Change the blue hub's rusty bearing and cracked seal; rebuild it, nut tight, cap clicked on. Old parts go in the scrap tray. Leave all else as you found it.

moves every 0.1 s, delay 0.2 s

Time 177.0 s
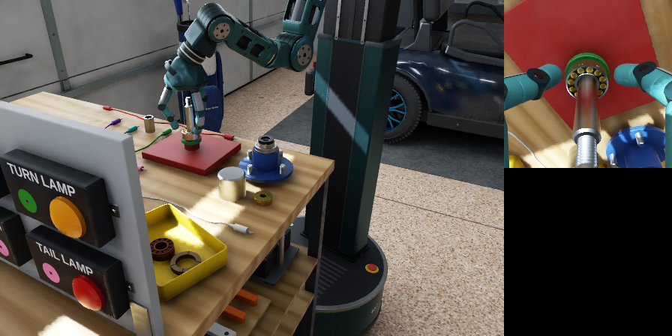C529 R462595478500600499600500506055t500465652i531518652m469518653e526563520

R499458500
R497465503501502500500
R493474507501504500500t500502500i498499500m503498500
R484488517500508499500t500504500i496498500m505497500
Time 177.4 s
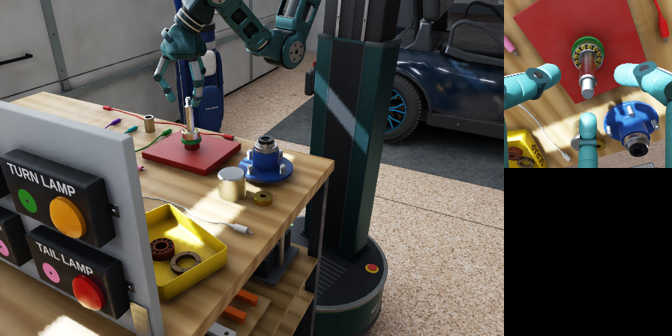C529 R462576478499600499600501506055t500464652i531518652m469518653e520560515

R474501527500512499500t500504500i496498500
R468511533500515500500t500504500i496498500m504498500
R467517534500516500500t500501500i499500500m501499500
R468521534501516500500t500504499i493496498m507496498
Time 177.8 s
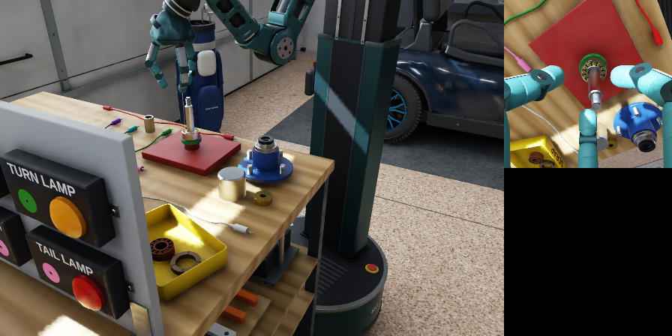C529 R454573487500600500600500492047t500468652i527516652m473515653e514557514

R468523534501516501500t500501500i499499500m501500500
R469525532500515501500t500504499i495497498m506497498
R470527531500515501500t500511497i487492495m513492494
R472528529500514501500t500500501i499500500m501500500
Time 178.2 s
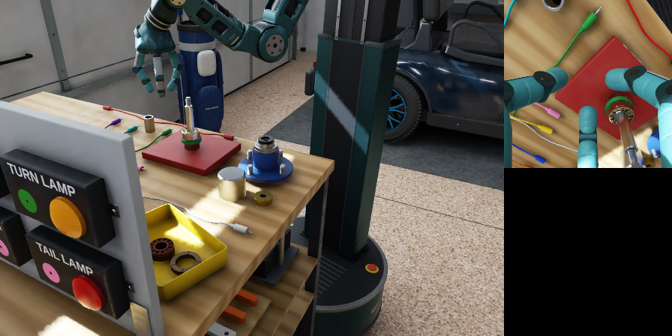C529 R442580500501600500596499472039t500471652i523513651m477513652e509557520

R475528526501512501500i506503503m493504503
R483524519501509501500
R490518511500505501500m495503501
R496510504
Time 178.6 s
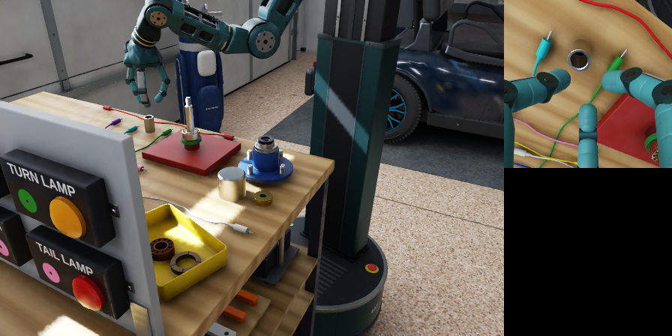C529 R429594513500600500587500451036t500472652i522513652m478513652e504555524

hold
hold
hold
hold
